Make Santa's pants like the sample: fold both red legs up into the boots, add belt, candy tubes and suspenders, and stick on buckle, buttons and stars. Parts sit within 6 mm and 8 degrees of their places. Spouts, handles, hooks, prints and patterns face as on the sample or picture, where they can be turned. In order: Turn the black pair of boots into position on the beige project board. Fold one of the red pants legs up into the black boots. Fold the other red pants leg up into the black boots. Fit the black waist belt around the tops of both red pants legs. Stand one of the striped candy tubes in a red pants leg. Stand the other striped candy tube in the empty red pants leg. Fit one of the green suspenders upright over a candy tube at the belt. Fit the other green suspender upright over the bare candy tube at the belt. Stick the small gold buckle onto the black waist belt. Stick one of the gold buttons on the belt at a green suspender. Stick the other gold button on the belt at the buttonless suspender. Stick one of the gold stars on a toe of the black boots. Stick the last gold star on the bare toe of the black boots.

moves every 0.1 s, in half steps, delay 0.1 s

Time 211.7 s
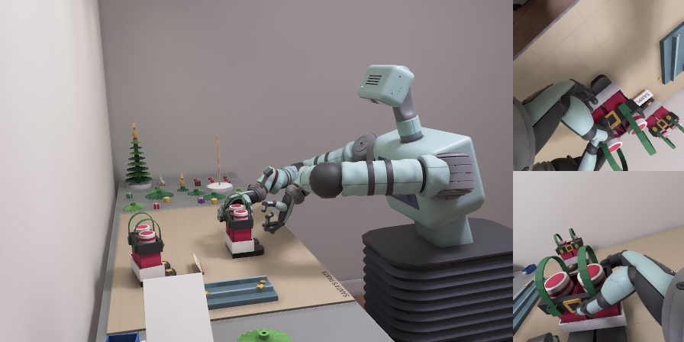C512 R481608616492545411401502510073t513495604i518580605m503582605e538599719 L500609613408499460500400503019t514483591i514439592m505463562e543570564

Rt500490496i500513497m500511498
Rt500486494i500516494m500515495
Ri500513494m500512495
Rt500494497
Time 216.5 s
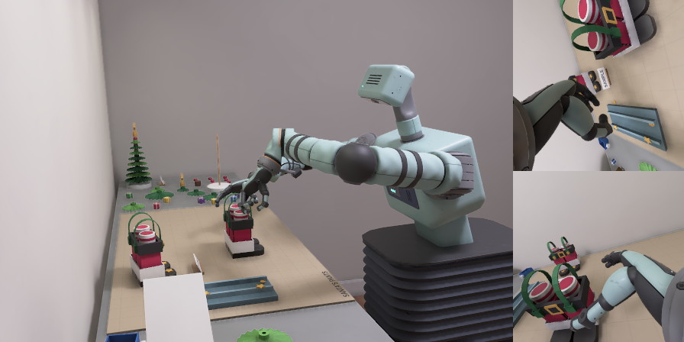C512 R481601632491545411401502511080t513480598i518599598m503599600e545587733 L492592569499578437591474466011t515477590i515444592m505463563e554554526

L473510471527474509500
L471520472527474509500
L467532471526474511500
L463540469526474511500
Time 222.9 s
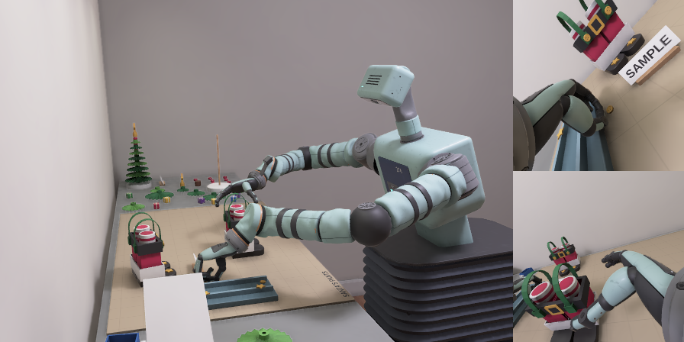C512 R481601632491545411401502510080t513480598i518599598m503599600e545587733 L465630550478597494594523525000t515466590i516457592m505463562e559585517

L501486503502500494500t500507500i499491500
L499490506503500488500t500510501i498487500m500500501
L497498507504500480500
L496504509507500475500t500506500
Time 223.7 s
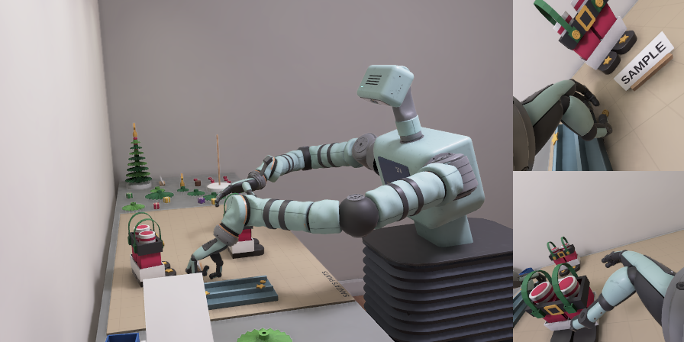C512 R481601632491545411401502510080t513480598i518599598m503599600e545587733 L464630553499600500596501526011t514477590i515444591m506463563e554582524

hold
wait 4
L505498498
hold
hold
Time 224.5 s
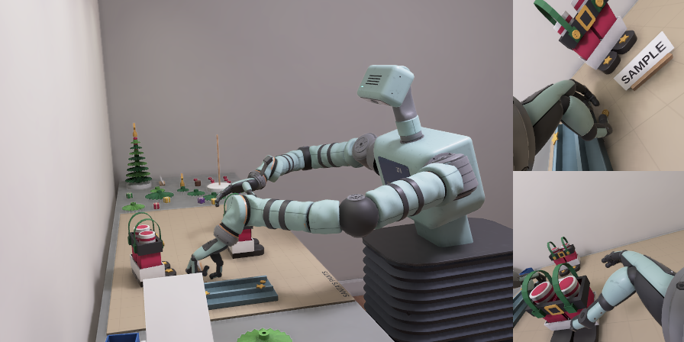C512 R481601632491545411401502510080t513480598i518599598m503599600e545587733 L464630552498600500596502526011t514477590i515444591m506463563e554582524

L502498501
L504504502
L506510501
L504510500
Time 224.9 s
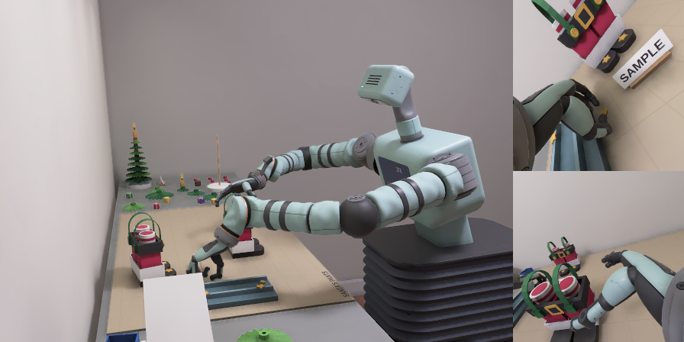C512 R481601632491545411401502510080t513480598i518599598m503599600e545587733 L464632553499600500596501526011t514477590i515444591m506463563e554583524

L503508499
L503504499
hold
hold
Lt500495500i500504500
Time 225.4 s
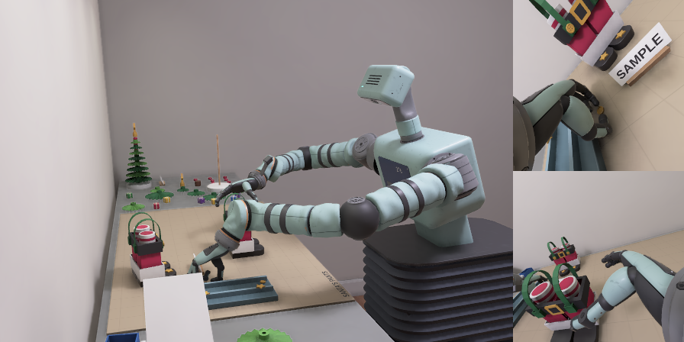C512 R482601632491545411401502510080t513480598i518599598m503599600e545587733 L464633553498600500596502526011t514477590i515444591m506463563e554583524

hold
Li500504500
Li500504500
Li500504500
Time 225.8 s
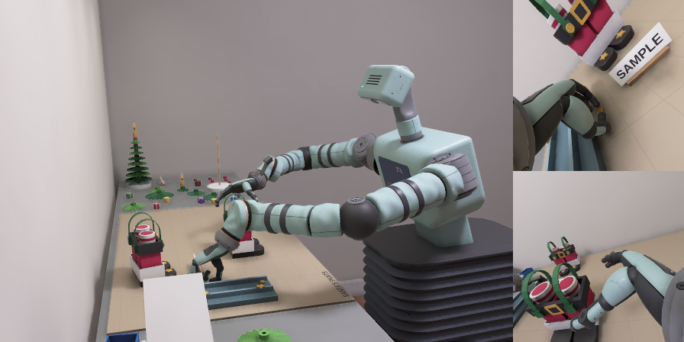C512 R482601632491545411401502510080t513480598i518599598m503599600e545587733 L464633553498600500596502526004t515473590i515448591m506463563e554583524

Li500504500
Lt500498500i500504500
Li500504500
Lt500497500i500504500
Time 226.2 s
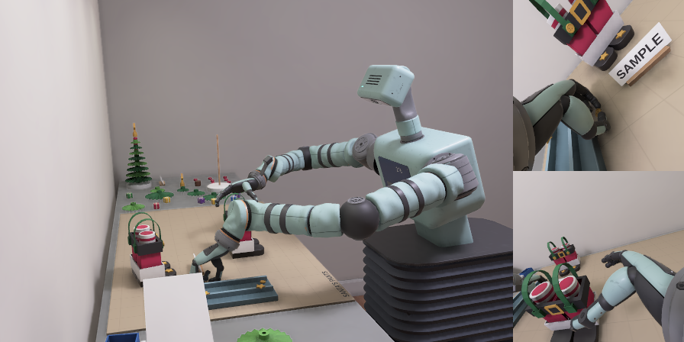C512 R482601632491545411401502510080t513480598i518599598m503599600e545587733 L464633553498600500596502526002t514472590i515452591m506463563e554583524

Lt500499499i500501499m500500499
Lt501497498i501502498m500500497
hold
Lt501496499i501503499m500500497
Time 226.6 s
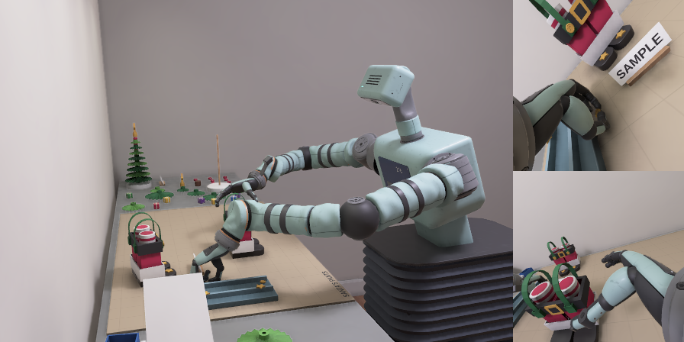C512 R481601632491545411401502510080t513480598i518599598m503599600e545587733 L464633552499600500596502526001t515471589i516452590m506463560e554583524

Lt500498500i500502500m500500497
Lt500499500
Lm500500498
hold
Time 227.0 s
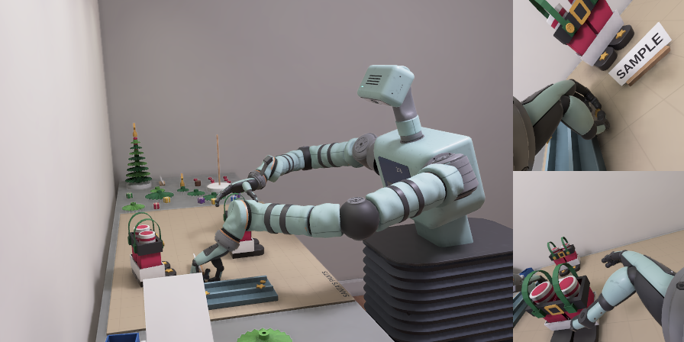C512 R481601632491545411401502510080t513480598i518599598m503599600e545587733 L464633553498600500596502526000t515471590i516453591m506463557e554583524

Lt500498500
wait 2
Lt500499500i500501500
Lt500501500i500501500
Li500499500
Lt500502500i500498500
Lt500503500i500497500
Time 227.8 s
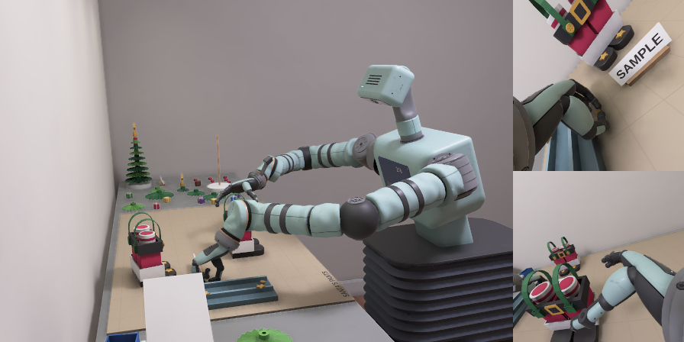C512 R481601632491545411401502510080t513480598i518599598m503599600e545587733 L464633553498600500596502526002t515472590i516452591m506463557e554583524

Lt500504500i500496500
Lt500508501i499492500m500500502
Lt499508501i498491501m500500504
Lt499507501i498491501
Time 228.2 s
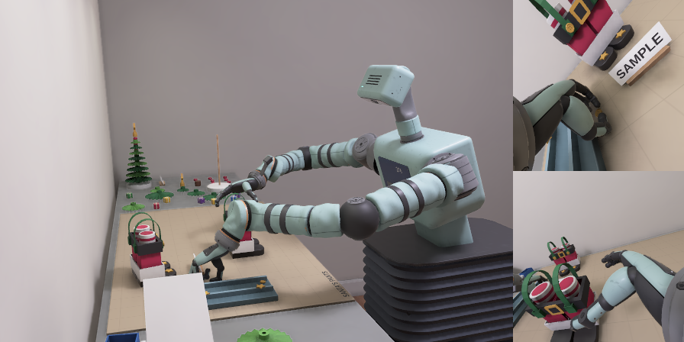C512 R481601632491545411401502510080t513480598i518599598m503599600e545587733 L464633553499600500596502526011t515478590i515445591m506463559e554583524

Lt499505501m500500503
Lt500501501i499498501m500500502
Lt500497499i500504499
L503496499t501488497i502512496m500500498
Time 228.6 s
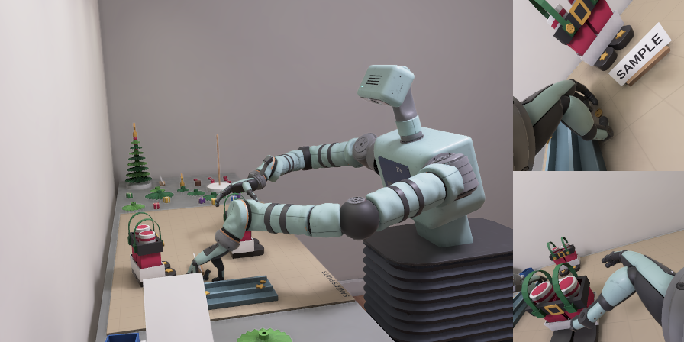C512 R482601632491545411401502510080t513480598i518599598m503599600e545587733 L464633553499600500596502526013t514479590i514443591m506463562e554583524

L503490499t502481492i504519491
L504486495t502482492i503516491m500500497
L507488490t500507503i499492504m500500502
L505492489t499511504i497488506m500500502
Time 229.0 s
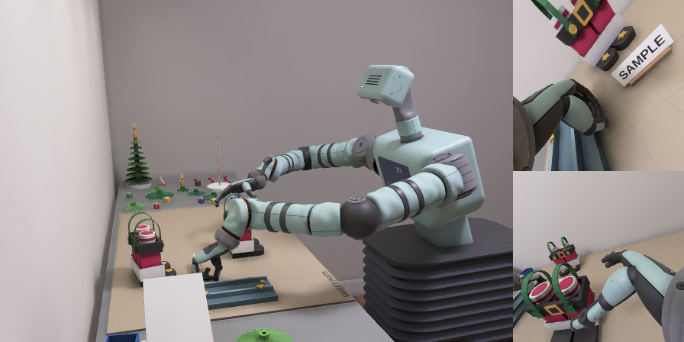C512 R482601632491545411401502510080t513480598i518599598m503599600e545587733 L465632551498600500596502526000t515469587i517452588m506464560e555583523

Lt499511504i498488506m500500503
L503498499t499505502i498495502
Lt500502501
hold
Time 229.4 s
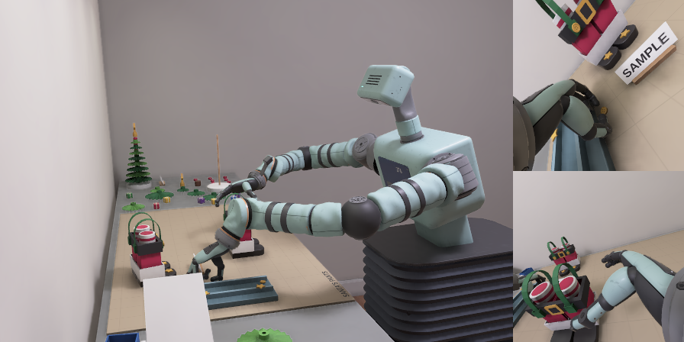C512 R481601632491545411401502510080t513480598i518599598m503599600e545587733 L465632551498600500596502526011t514477590i514444592m506464562e555583523

hold
L502498501
L500500504
L502502505
L504502502
L503502499
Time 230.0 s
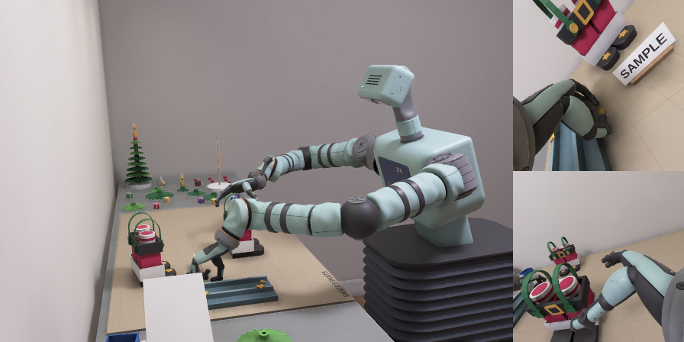C512 R481601632491545411401502510080t513480598i518599598m503599600e545587733 L465633552499600500596502526011t514477590i514444592m506464562e555583524

hold
hold
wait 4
L503498497
hold
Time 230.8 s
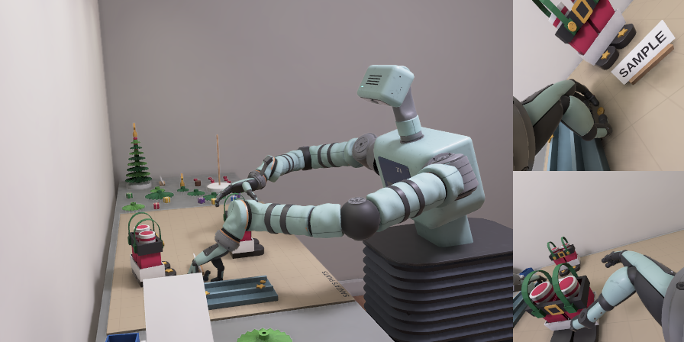C512 R481601632491545411401502510080t513480598i518599598m503599600e545587733 L464633551498600500596502526011t514477590i514444592m506464562e555583524

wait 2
Lt500497500i500502500
Li500503499m500500499
L504498500t500497499m500500497
Lt500498499i500503499
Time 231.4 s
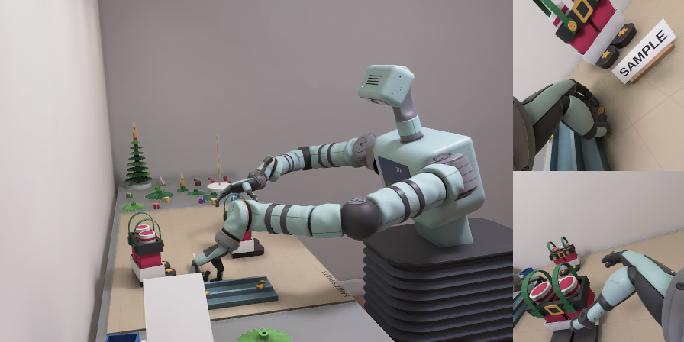C512 R481601632491545411401502510080t513480598i518599598m503599600e545587733 L465633551498600500596502526008t514475590i515446591m506463561e555583523

Lm500500497
Lt500499500i500502500m500500497
Lt500499500
Lt500502501i500499501m499500504
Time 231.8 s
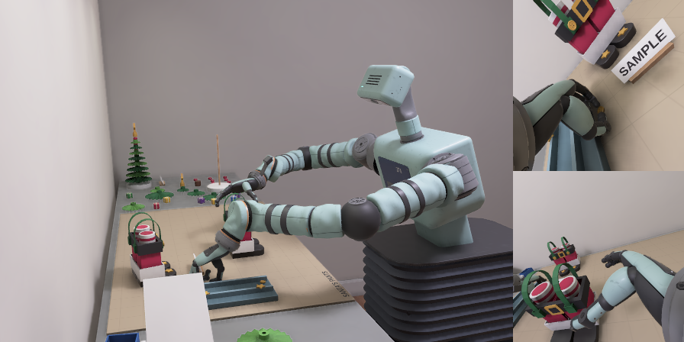C512 R481601632491545411401502510080t513480598i518599598m503599600e545587733 L465633551498600500596502526005t515473590i515448591m506463558e555583523

Lt500499500i500502500m500500504
Lt500500501i500500501m500500504
Lt500499500i500501500
Lt500497499i500502499m500500498
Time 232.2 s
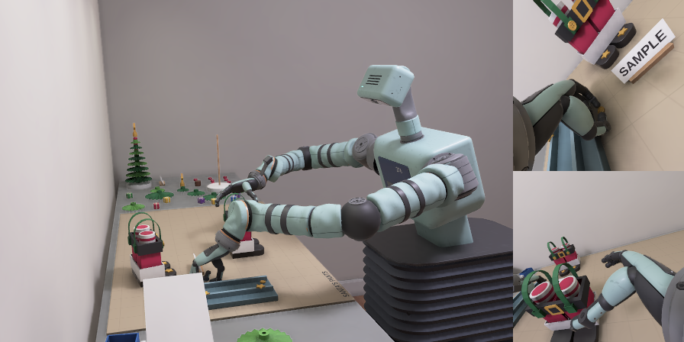C512 R481601632491545411401502510080t513480598i518599598m503599600e545587733 L465633551498600500596502526005t515473590i515449591m506464562e555583523

hold
Lt500498499m500500497
Lm500500497
Li500501500
hold
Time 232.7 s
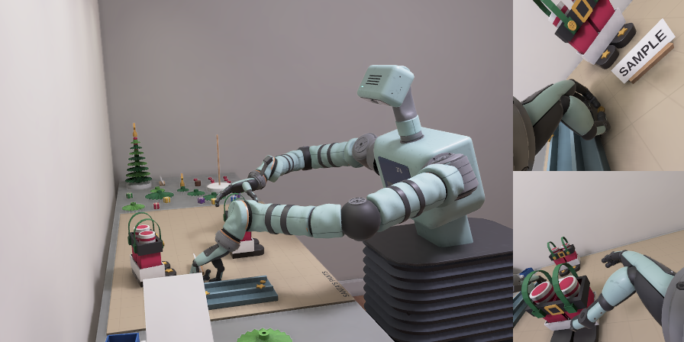C512 R481601632491545411401502510080t513480598i518599598m503599600e545587733 L465633551498600500596502526003t514472590i515449591m506464557e555583523

Lt500500501m500500501
hold
L503498499499500502500m500500502
L504496500499500506500
L504496500498500510500i500500501
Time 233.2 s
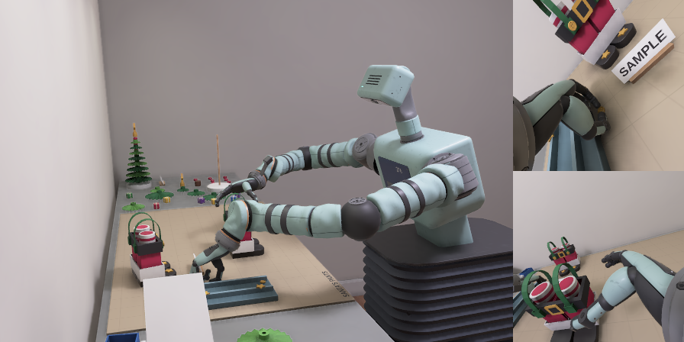C512 R481601632491545411401502510080t513480598i518599598m503599600e545587733 L465633551496600499596504526003t514473590i515449591m506464559e555584523

L504494500498500510500m500500501
L504492500499500508500t500501500
L503492499498500506500m500500501
L502490501498500504500i500499500m500500503
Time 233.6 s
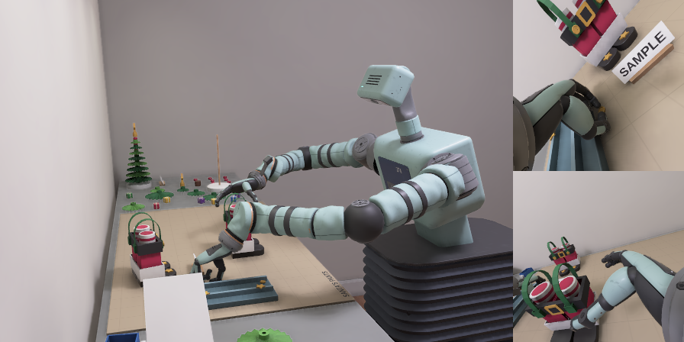C512 R481601632492545411401502510080t513480598i518599598m503599600e545587733 L465632551491600498596509526004t514473591i515449592m506464560e557584521

L502488501
L503490499
hold
hold
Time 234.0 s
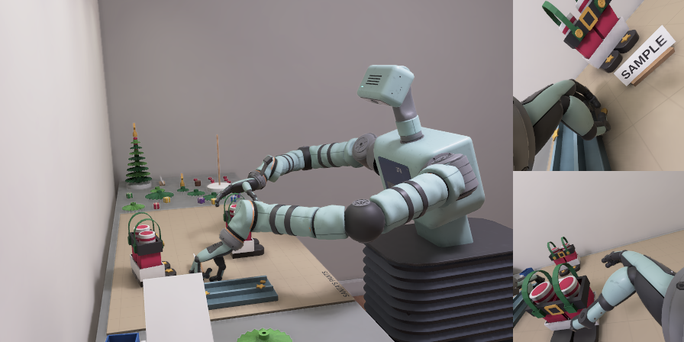C512 R481601632491545411401502510080t513480598i518599598m503599600e545587733 L465631551490599497596510526005t514473591i515448592m506464563e557584521

hold
L502500501501500492500t500504500i499496499
L500502500504500485500
L500504500504500486500t500503500
L503506499i500499500
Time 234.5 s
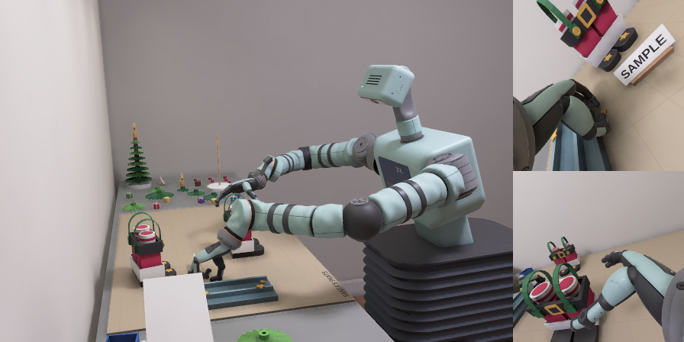C512 R481601632491545411401502511080t513480598i518599598m503599600e545587733 L464632551498600499596502526010t514477590i514444591m506464563e555583523

hold
hold
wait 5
L504498502
L504500502
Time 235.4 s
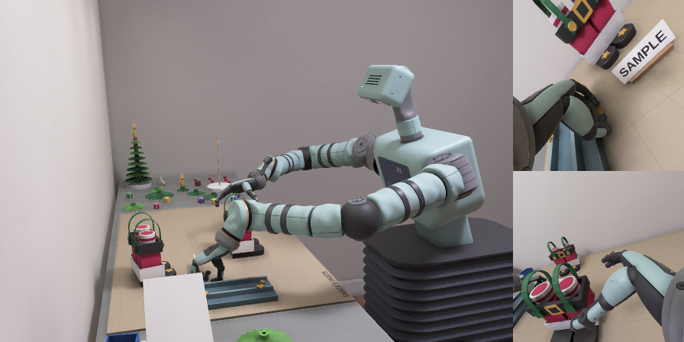C512 R481601632491545411401502510080t513480598i518599598m503599600e545587733 L465633551498600499596502526010t514477590i515444591m506464563e555583524

hold
L503498499
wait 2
Lt500495500i500505500
hold
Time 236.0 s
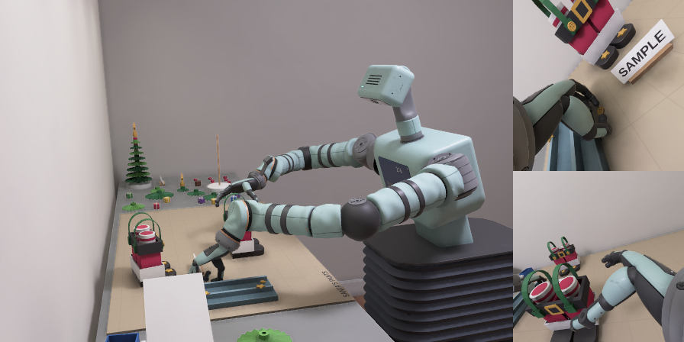C512 R481601632491545411401502510080t513480598i518599598m503599600e545587733 L465633551498600499596502526008t514475590i515446591m506464563e555584524

hold
Lt500500499i500501499m500500499
Lt500498499i500502499m500500497
hold
Lm500500497
Lt501497499i501502499m500500497
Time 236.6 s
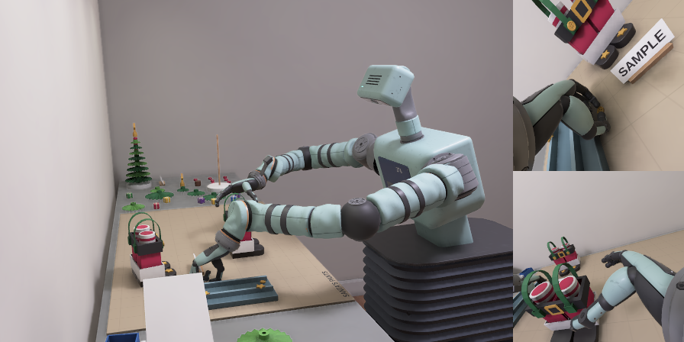C512 R481601632491545411401502510080t513480598i518599598m503599600e545587733 L465633551498600499596502526003t514472590i515449591m506464560e555584524

hold
Li500503499m500500497
hold
Lm500500498
Lm500499498
L503498499500500504500t500497499
